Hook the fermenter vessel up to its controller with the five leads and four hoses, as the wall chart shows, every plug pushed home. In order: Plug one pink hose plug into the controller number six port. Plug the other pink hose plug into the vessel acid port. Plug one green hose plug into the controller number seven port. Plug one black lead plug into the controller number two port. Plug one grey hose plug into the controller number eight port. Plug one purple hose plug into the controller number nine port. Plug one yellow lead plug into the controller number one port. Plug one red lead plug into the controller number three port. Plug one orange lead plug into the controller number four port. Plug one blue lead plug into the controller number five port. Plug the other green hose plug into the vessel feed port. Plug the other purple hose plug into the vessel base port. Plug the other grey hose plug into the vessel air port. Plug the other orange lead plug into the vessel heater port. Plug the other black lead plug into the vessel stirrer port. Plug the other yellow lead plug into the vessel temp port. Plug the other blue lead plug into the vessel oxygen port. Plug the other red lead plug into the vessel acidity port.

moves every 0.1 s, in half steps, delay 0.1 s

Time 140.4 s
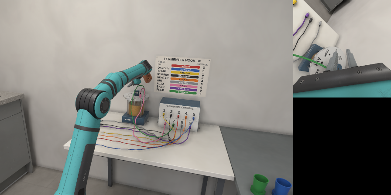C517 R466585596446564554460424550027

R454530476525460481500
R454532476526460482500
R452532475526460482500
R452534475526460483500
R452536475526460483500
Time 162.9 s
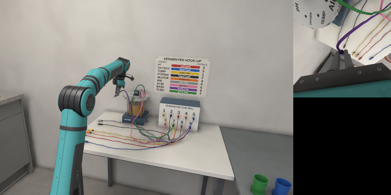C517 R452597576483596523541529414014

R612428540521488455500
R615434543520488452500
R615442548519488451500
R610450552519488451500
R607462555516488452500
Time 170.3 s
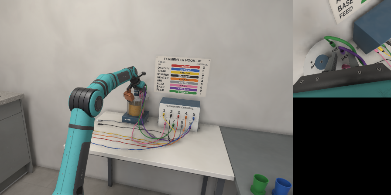C517 R498600603542574553577502436032

R437408432509516533500
R432424434508518539500
R427444439506520543500
R424466446503520546500
R420486453500518547500
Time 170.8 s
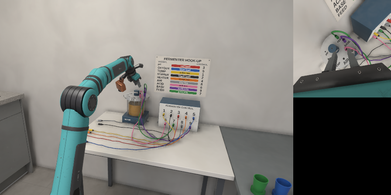C517 R486583591531579553566521428032

R417504461497516547500
R413520468496516547500
R410534475494516546500
R409546481493516548500
R409556486491516547500
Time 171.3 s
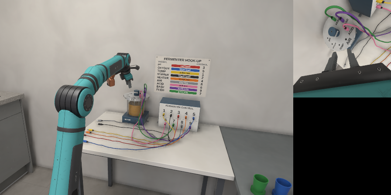C517 R469584584511586549547539421032

R409562490488516548500
R410568495487516547500
R410570497487516547500
R412572503486516544500
R414572504486516544500
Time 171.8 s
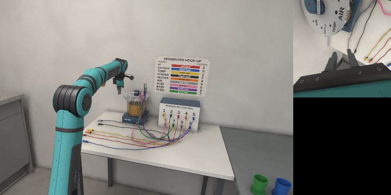C517 R451597582488590543523544413032

R417570507484516543500
R420570511483516545500
R422568514481518544500
R428570517481518544500
R431570520480518542500
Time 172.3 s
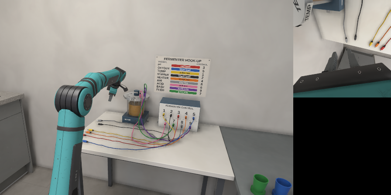C517 R434612584465587535499538407032

R434570522478518541500
R437570525478518541500
R440574529478518541500
R443582533478518541500
R448592535477516540500
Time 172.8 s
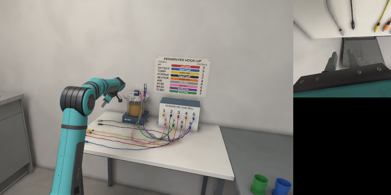C517 R420627590445578529478520405032

R457598535479514534500
R469600532484512528500
R482584525491508518500
R492562516495506511500
R499536506
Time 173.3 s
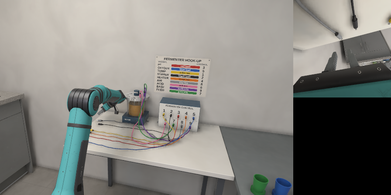C517 R412646597431568526467502406032

hold
R501502498
hold
hold
R501510498
R501524498
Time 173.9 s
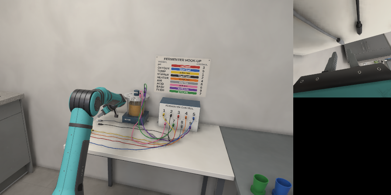C517 R412651598430567526465500406032

R501538498
R501544498
R501542498
R501532498
R501518498
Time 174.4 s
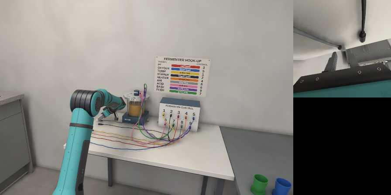C517 R412659598430567526465500406032

hold
hold
hold
R501498498500500500468
hold
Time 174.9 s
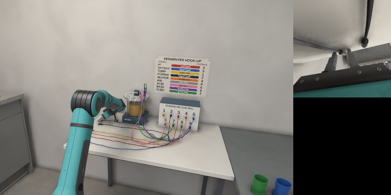C517 R412661598430567526465500406032

hold
hold
R499494497
R498478495
R496458489
R494426480499498497500
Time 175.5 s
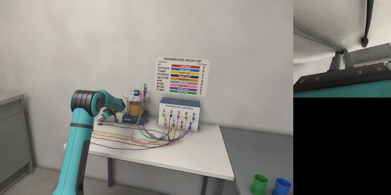C517 R411661598430567526465499406014

R495398473499496493500
R499378464500494487500
R506370459501492479500
R518378453501492470500
R531388453501490461500
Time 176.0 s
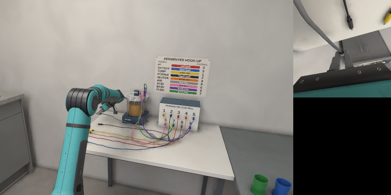C517 R411642593434571524468501405014

R542408458502490454500
R551424462501490452500
R557436469502492450500
R563440475499492451500
R568442482497492450500
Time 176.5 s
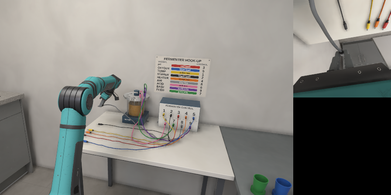C517 R419624585456588520476511403014

R574442489497492450500
R578444495495492449500
R582444499493492450500
R585446503493494450500
R587446508490494451500
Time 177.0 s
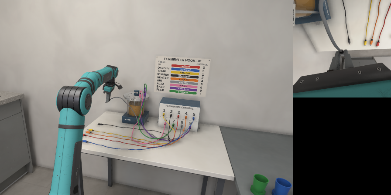C517 R433613583488598516487515402014

R590446512490496451500
R591444514490496451500
R592444517490496451500
R590444520488496450500
R591444523488498450500
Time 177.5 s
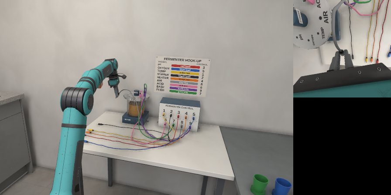C517 R451602585521597510495511401014

R590446525488500450500
R591450528488500450500
R590460529488500450500
R584488529488502455500
R574518526490502460500
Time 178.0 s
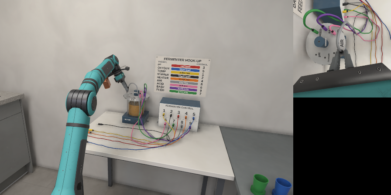C517 R469592591552585502498504400014

R553538519493502472500
R531544510497500483500
R513530502
R504516500
hold
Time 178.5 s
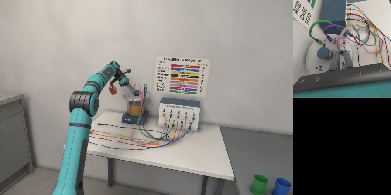C517 R479598595567574498497500400014

hold
R501498498
hold
R502500496498500499500
R502510496495500497500
R502518496495500496500
